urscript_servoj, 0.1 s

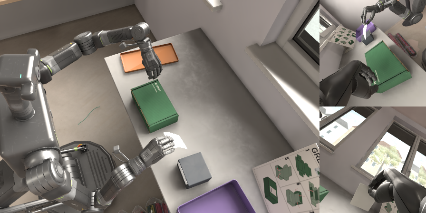R joints 21 15 15 138 35 -50 -6, 530 -251 947, 86 18 -48, 47 9 88, 0, tips 15 42 123, 21 53 126, 4 54 125, -12 50 121, -28 50 109. L joints 94 29 -58 70 100 -88 -45, 603 120 894, 0 0 -100, -9 100 0, 9, tips 15 -34 124, 21 -58 125, 4 -59 125, -12 -59 121, -28 -62 109. Torso joints 147. Base. Camera 350 -543 1817, 21 45 -87, 91 -41 1
servoj([0.3675, 0.2610, 0.2560, 2.4059, 0.6095, -0.8684, -0.1045]) # right
rq_move(255) # right
set_thumb([0.015, 0.042, 0.123]) # right
set_index([0.021, 0.053, 0.126]) # right
set_middle([0.004, 0.054, 0.125]) # right
set_ring([-0.012, 0.050, 0.121]) # right
set_little([-0.028, 0.050, 0.109]) # right
servoj([1.6420, 0.5145, -1.0107, 1.2206, 1.7390, -1.5276, -0.7867]) # left
rq_move(230) # left
set_thumb([0.015, -0.034, 0.124]) # left
set_index([0.021, -0.058, 0.125]) # left
set_middle([0.004, -0.059, 0.125]) # left
set_ring([-0.012, -0.059, 0.121]) # left
set_little([-0.028, -0.062, 0.109]) # left
set_torso([0.147])
set_base([0.000, 0.000, 0.0000])

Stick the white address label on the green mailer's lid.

servoj([0.4005, 0.1836, 0.0720, 2.4158, 0.3865, -0.8569, -0.0329]) # right
rq_move(254) # right
set_thumb([0.017, 0.054, 0.119]) # right
set_index([0.020, 0.043, 0.122]) # right
set_middle([0.004, 0.049, 0.123]) # right
servoj([1.6399, 0.5149, -1.0107, 1.2212, 1.7390, -1.5261, -0.7874]) # left
rq_move(231) # left
set_index([0.021, -0.059, 0.125]) # left
set_middle([0.004, -0.059, 0.126]) # left
set_base([0.000, 0.000, 0.0001])
